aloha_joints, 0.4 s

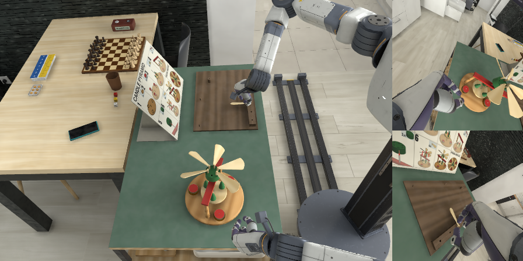R joints 89 77 -123 118 49 -90 131, 370 -465 148, -15 1 -99, 15 -99 -3, 4, tips 18 34 106, 18 61 108, 6 43 74, -10 40 66, -22 39 59. L joints 77 34 -102 78 110 -28 53, 621 37 194, -28 -77 -57, -91 3 41, 0, tips 15 -37 124, 16 -57 126, 6 -44 74, -10 -40 66, -22 -39 59. Torso joints 800. Base. Camera 810 367 1084, -16 -62 -77, -94 34 -9
[1.347, 0.600, -1.772, 1.359, 1.914, -0.490, 0.917, 0.00, 0.015, -0.037, 0.124, 0.016, -0.057, 0.126, 0.006, -0.044, 0.074, -0.010, -0.040, 0.066, -0.022, -0.039, 0.059, 1.550, 1.339, -2.141, 2.066, 0.861, -1.568, 2.284, 0.04, 0.018, 0.034, 0.106, 0.018, 0.061, 0.108, 0.006, 0.043, 0.074, -0.010, 0.040, 0.066, -0.022, 0.039, 0.059, 0.800, 0.000, 0.000, 0.000]

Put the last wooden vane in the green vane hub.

[1.346, 0.599, -1.771, 1.357, 1.916, -0.491, 0.914, 0.00, 0.015, -0.037, 0.124, 0.016, -0.057, 0.126, 0.006, -0.043, 0.073, -0.010, -0.040, 0.065, -0.021, -0.039, 0.059, 1.405, 1.384, -2.155, 1.857, 0.994, -1.475, 2.466, 0.04, 0.018, 0.033, 0.106, 0.018, 0.061, 0.108, 0.006, 0.044, 0.074, -0.010, 0.040, 0.065, -0.022, 0.039, 0.059, 0.800, 0.000, 0.000, 0.000]
